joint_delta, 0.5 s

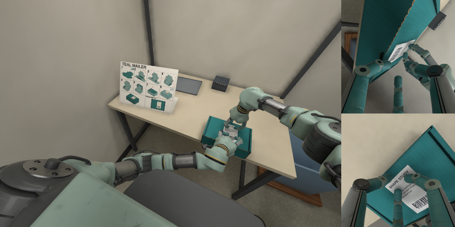R joints 81 10 -101 51 109 -79 -128, 657 -86 96, 15 3 -99, -96 -23 -15, 30, tips 0 -23 147, 20 11 147, -20 11 147. L joints 30 5 -63 102 5 -82 -35, 544 -87 116, 85 -27 -45, 44 83 34, 32, tips 0 24 147, 21 -12 146, -21 -12 147. Torso joints 421. Base. Camera 96 34 677, 62 29 -73, 42 -91 0

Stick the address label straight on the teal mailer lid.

R491499499494494509493503t500501500i501503502m500504500 L487502497513492492503501t500500500i500500500m500500500 B500500500
